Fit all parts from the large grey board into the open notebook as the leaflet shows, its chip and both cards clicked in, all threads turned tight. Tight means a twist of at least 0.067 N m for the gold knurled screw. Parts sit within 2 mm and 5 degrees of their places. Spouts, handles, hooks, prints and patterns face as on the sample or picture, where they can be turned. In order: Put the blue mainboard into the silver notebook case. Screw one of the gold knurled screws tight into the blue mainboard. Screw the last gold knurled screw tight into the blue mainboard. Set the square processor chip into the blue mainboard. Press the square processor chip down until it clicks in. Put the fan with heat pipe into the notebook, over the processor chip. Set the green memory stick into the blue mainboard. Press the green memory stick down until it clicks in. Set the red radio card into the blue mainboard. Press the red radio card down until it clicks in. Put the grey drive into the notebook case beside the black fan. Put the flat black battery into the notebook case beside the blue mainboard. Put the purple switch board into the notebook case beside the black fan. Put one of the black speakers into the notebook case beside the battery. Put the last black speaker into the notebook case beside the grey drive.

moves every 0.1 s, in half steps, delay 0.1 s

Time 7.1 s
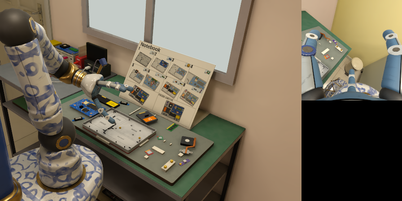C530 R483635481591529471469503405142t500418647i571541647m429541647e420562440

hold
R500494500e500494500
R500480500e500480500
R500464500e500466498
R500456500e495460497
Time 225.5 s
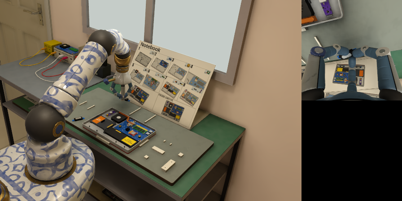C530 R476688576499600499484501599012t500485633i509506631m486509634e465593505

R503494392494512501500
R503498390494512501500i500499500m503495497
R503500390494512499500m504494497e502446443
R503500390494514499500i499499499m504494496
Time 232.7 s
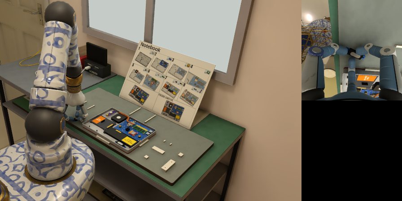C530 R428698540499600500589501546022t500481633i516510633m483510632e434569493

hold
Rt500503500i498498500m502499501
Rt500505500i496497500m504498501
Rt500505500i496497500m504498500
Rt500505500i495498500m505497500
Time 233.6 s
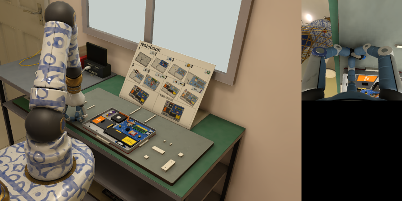C530 R428698540499600500589501546014t500487632i514507633m486508633e434569493

Rt500501499
R500494500i494499497
R500490500m507499497
R500488500
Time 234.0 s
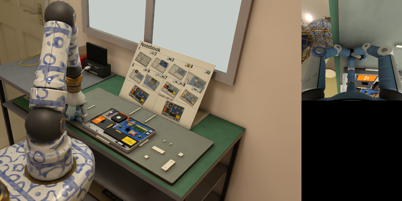C530 R428697540499600500589501546013t500487631i514506632m486507633e434569493

R500488500i493500497
R500486500t500501500i494499497m506498497
R500484500
R500488500
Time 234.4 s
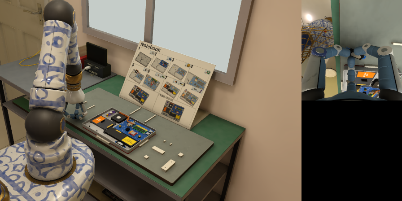C530 R428694540499600500589501546013t500488631i514506633m486507633e434567491

hold
Rt500501499
hold
R502498500500502500500
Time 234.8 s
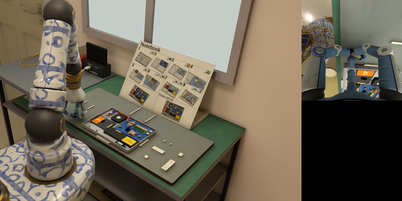C530 R428693540499600500589501546013t500488631i514506633m486507633e434566491

R504484497498506500500
R509472492498516500500
R526472477496544501500
R546480463492572503500
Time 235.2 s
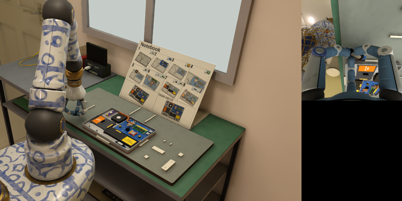C530 R429689539498600499593502537013t500488631i514506633m486507633e434565488

R557490455489590504500e519488480
R558498451486596502500e518492487
R557504453486592498500e513496494
R552510458487582498500e510502500
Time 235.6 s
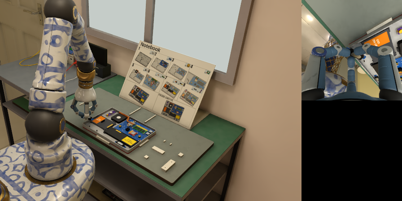C530 R441687529493600493595504469013t500488631i514506633m486507633e437562484

R534522472491556497500
R518528485494528499500
R507518495
R502506500500502498500
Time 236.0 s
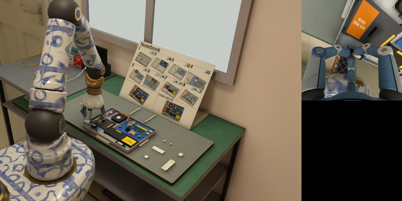C530 R448692523491599489578500437013t500488631i514506633m486507633e439563486

hold
hold
R498504500500498500500
R498508500
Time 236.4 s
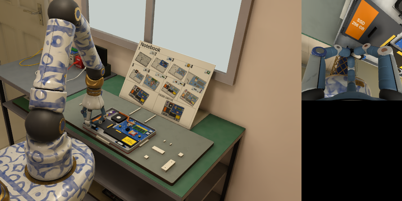C530 R448692524491599489578500437013t500488631i514506633m486507633e439564486

R498508500
R500508500
hold
hold
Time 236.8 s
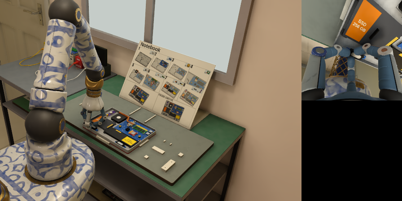C530 R448694524491599489578500437013t500488631i514506633m486506633e439565488

Rm506499497
hold
Ri496499498m505499498
Ri498500499m502500499
Rt500499500i501500500m499500500
Rt500498500i501501500m499501500
Rt500497500i502501500m498501500
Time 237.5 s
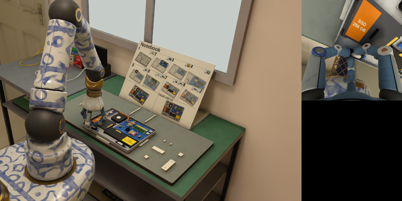C530 R448694524491599489578500437013t500488631i514506633m486506633e439565488

Rt500497500i503502500m497502500
Rm496502501
hold
Rt500499500
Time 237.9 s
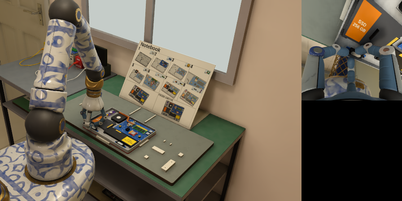C530 R448694524491599489578500437019t500484631i517508633m483508632e439565488

Rm498501501
hold
R500494498m498501501
R500486498
R500478500t500499501m500501500
R500474500t500498501i499501500m502500500
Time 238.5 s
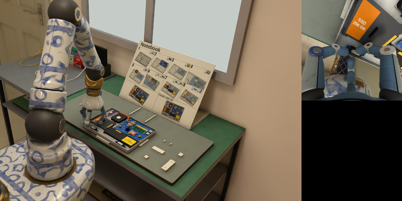C530 R448692523491599489578500437022t500483631i517508633m481509633e439564487

R500482500t500498501
Rm502500500
hold
hold
R502484500t500497501i502502500m498502500
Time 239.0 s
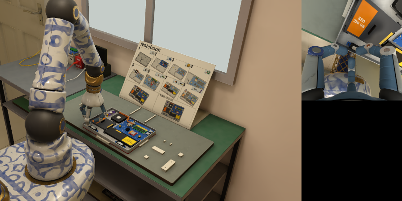C530 R447689524491599489578500437022t500481632i517509633m483509633e439562484

R505468503502500500500t500491501i507505500m493505500
R522456512511500494500t500487501i512507501m488507501
R540450521520500488500t500486505i514508507m486508507
R556454529530500485500t500489506m490506506
